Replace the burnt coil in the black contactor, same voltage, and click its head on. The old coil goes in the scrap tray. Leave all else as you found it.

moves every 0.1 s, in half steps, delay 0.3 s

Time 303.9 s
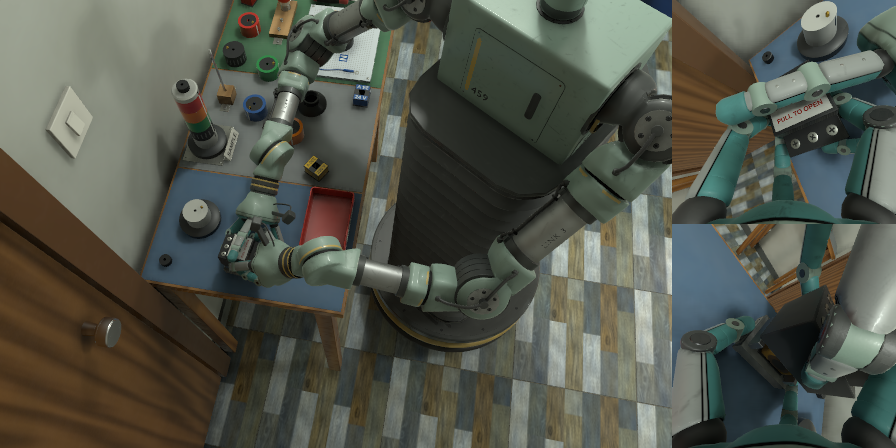C565 R442775357476542413411455502138t500450648i597556627m448546647e479738475 L441764351424562521527500596032t500557646i504494646m495494646e555732329

Rt500492497m505488501
Rt500495496m504493501
Rt500497495m502497500
R504498500t500502496
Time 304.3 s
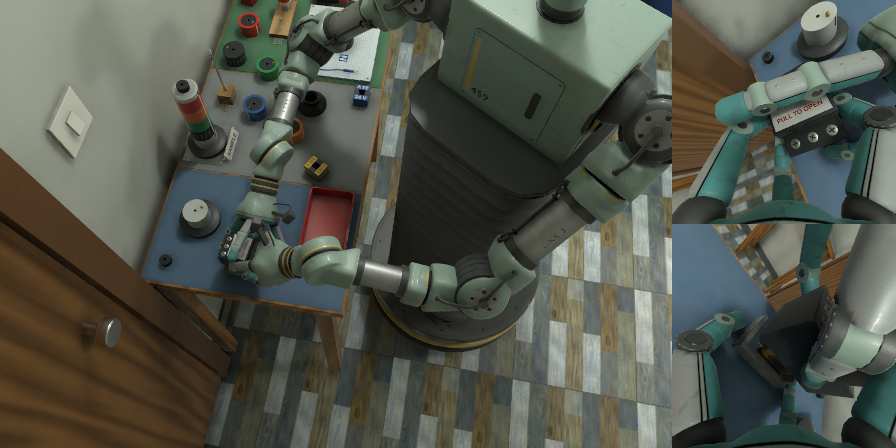C565 R442775357476542413411455503142t500444647i597556627m444540647e479738475 L441764351424562521527500596032t500557646i504494646m495494646e555732329

Rt500509497m502497500
Rt500507501m501497500
Rt500500505m501496501
Rt500495505m500496501
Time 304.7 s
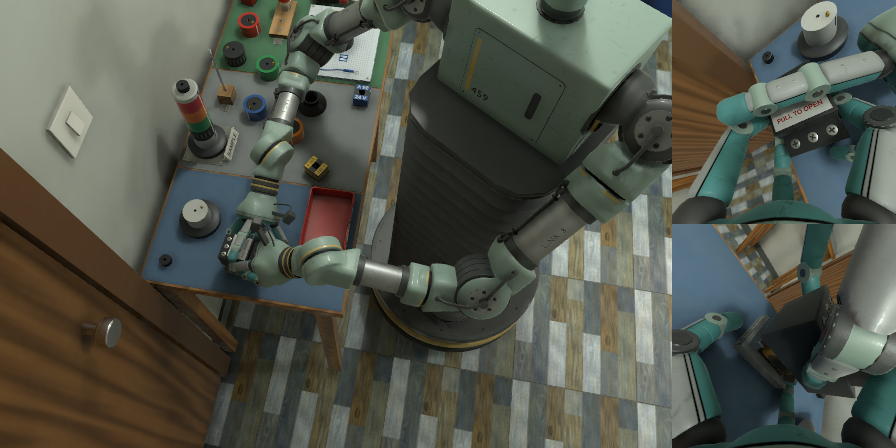C565 R442775357476543413411455502139t500445642i597556627m447538647e479738475 L441764351424562521527500596032t500557646i504494646m495494646e555732329

R506484510 L504488498
R510464528m499498500 L504478494
R508434546504500496500t500498501 L510462482
R501406560512502488500t500499501m501501500 L522448466
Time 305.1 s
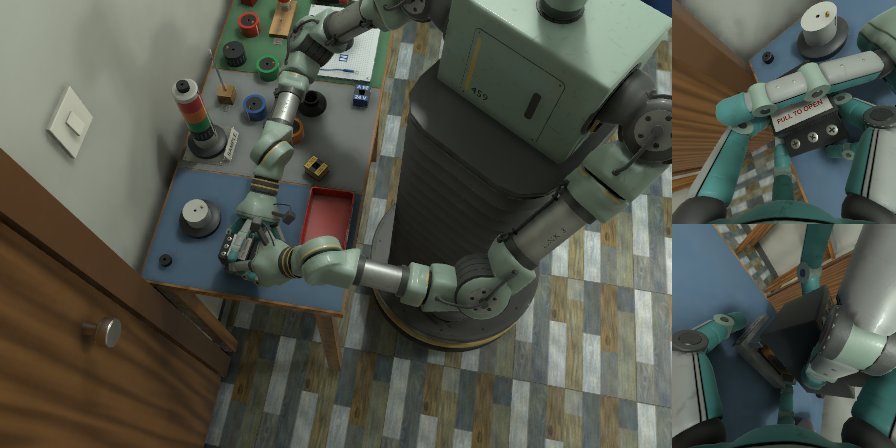C565 R442775357476542413411455502139t500444647i597556627m447536647e479738475 L441764351424562521527500596032t500557646i504494646m495494646e555732329

R490396554524504474500 L532444452
R482408536538506460500t500497500m499500500 L535450442
R476430514550508448500t500496499m498498500 L535464442e526490458
R474450498555508442500t500496499m497497500 L534474444
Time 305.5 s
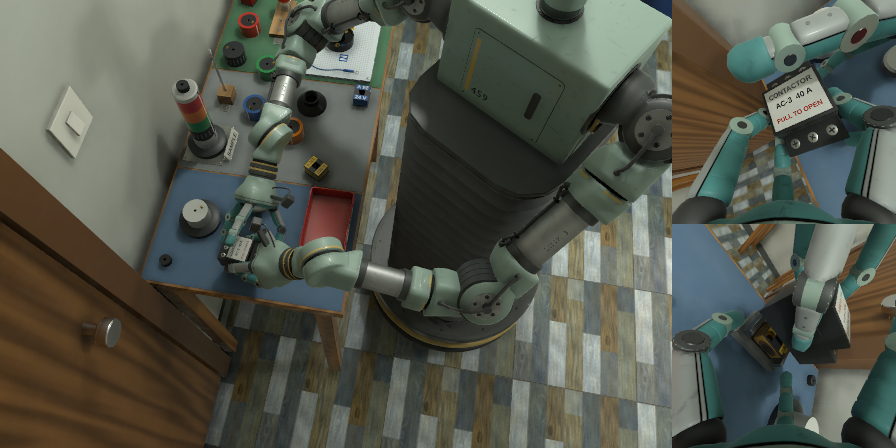C565 R442763365478548415409459501140t500442648i597556627m447536647e475730483 L443758347424561521527501596032t500557646i504494646m495494646e557729323

R476466490557510437500t500497499m498498499 L532480448502498500500
R480474486557510437500 L530484450
R484482480559510437500 L528486452
R486488476559508437500t500499500 L528488450
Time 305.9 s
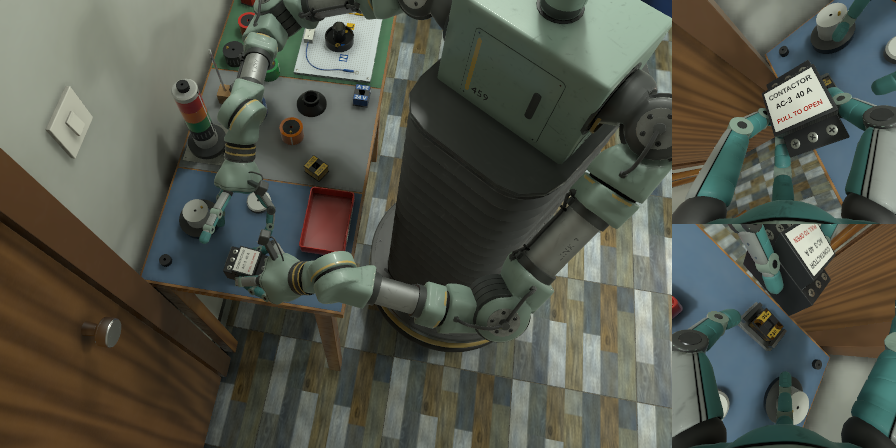C565 R438755367492574433401488498142t500438647i597556627m444533647e460715475 L448753338424562521527500596032t500557646i504494646m495494646e562728316

R490498472557508437500 L526490448
R496508468557508437500 L524490444
R504518468554508444500 L520492444
R514528470546508452500 L516494444
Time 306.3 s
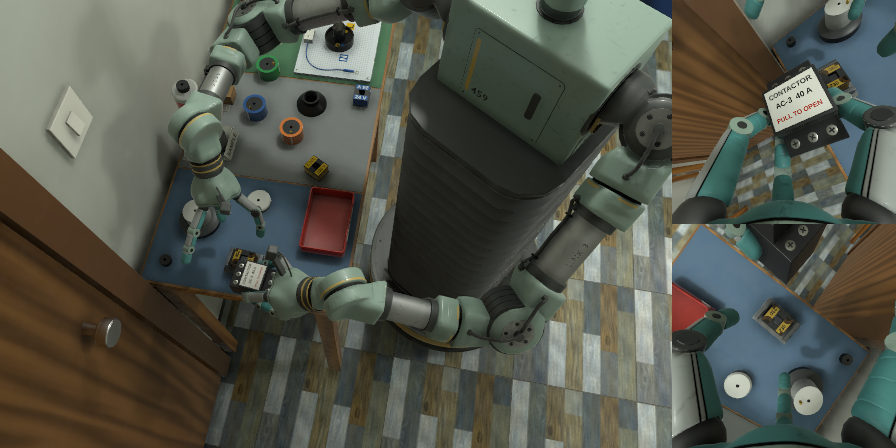C565 R436755364519590460403522505142t500437647i597556627m444533647e451707453 L452752330424561520526500597032t500557646i504494646m495494646e566727312

R522534474536506464500 L510494448
R528538482524504478500 L506494456
R528532488514502488500 L502494470
L504496482
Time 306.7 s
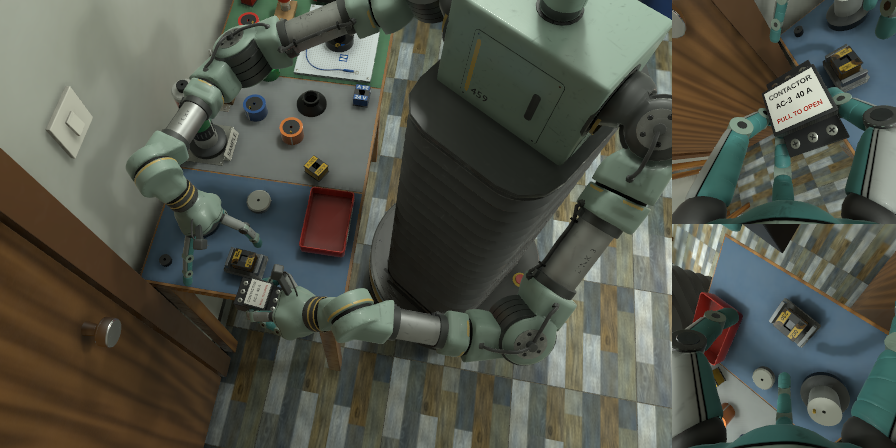C565 R437758360542589481412545517142t500436647i597556627m444533647e449703435 L454752322424561521526500597032t500557646i504494646m495494646e568726308

hold
L504496498
hold
R504498500
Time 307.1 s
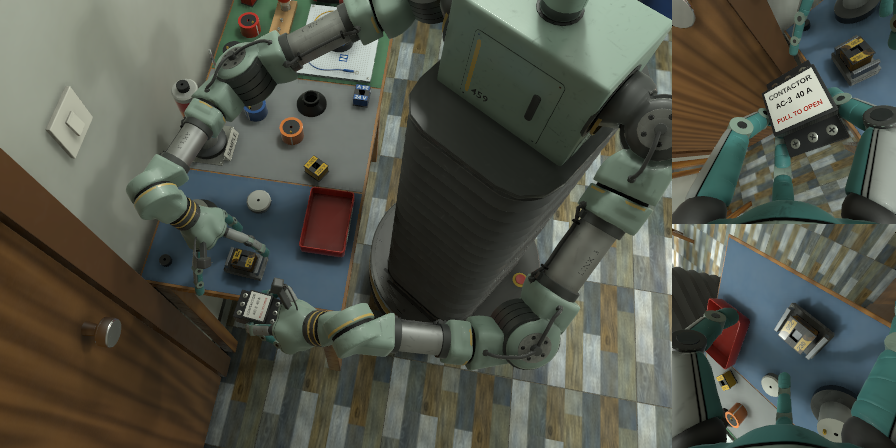C565 R441763358549587488416550522142t500436647i597556627m444533647e451703424 L454751317424561521526500597032t500557646i504494646m495494646e569724306

R506500500t500494500i475486518m504497500
R510510498500502500500t500502500i463479520m510493500
R514522496m510493500
R516530496t500504500i481489505m511494500e514524484
R514532496i488493501m511494500e518526484
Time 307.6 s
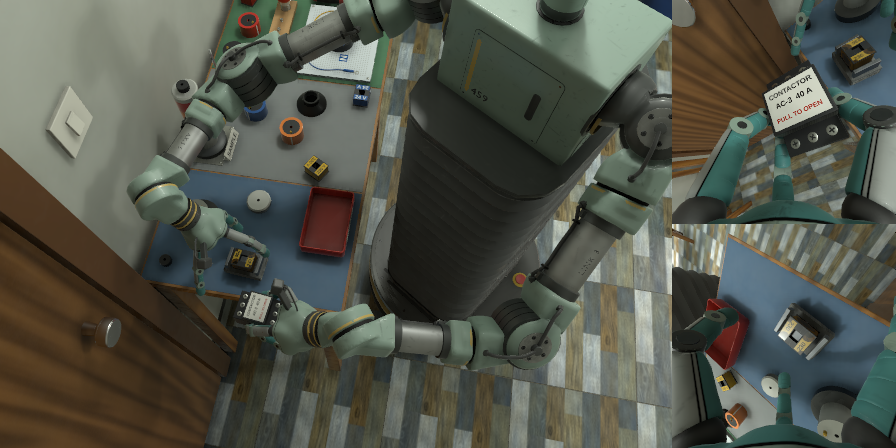C565 R441764358548587488416550522136t500434647i585550637m446532646e452704424 L454751317424561520526500597032t500557646i504494646m495494646e569724306

R510528498t500501500i490494500m511494500
R506522500t500504500i490494500m509495500
R504512500t500507500i490494500m504497500
Rt500510500i490494500m503498500
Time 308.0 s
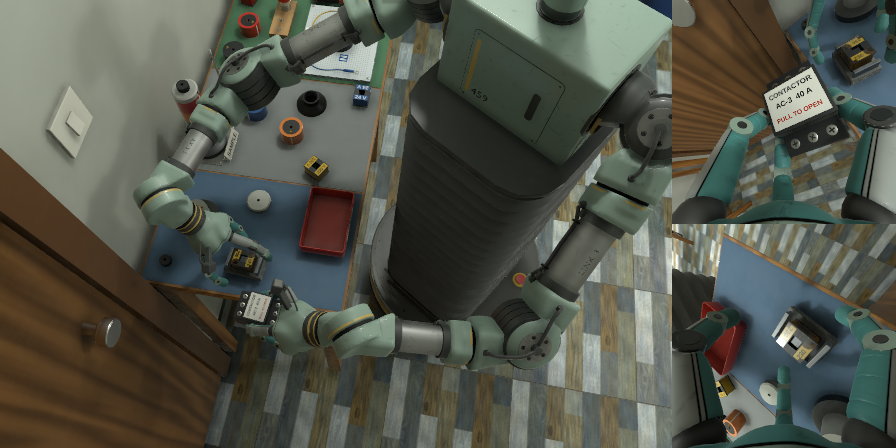C565 R442769357549587487416550523100t500438647i557533647m460524647e453707423 L454751317424561520526500597032t500557646i504494646m495494646e569724306

Rt500510500i490494500
Rt500510500i490494500
Rt500511500i490494500
Rt500510500i496497500
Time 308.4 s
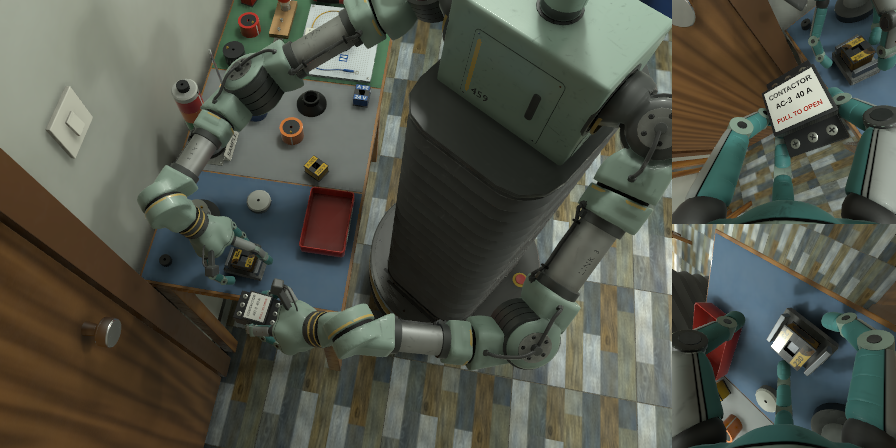C565 R442771357548587487416550523080t500447647i545526647m466520647e454708422 L454751317424561520526500597032t500557646i504494646m495494646e569724306

Rt500505500i496497500
Rt500503499i495497499m504498499
R506496502t500509498i486492497m513493497
Rt500501500i499500500m499500500
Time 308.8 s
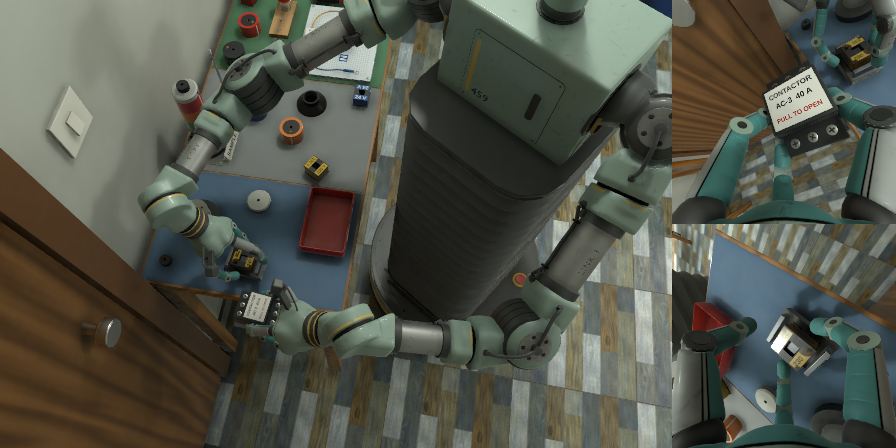C565 R442771357548587487416550523064t500460647i536520647m467519647e454708422 L454751317424561520526500597032t500557646i504494646m495494646e569724306

Ri503502501m496502501
hold
hold
hold
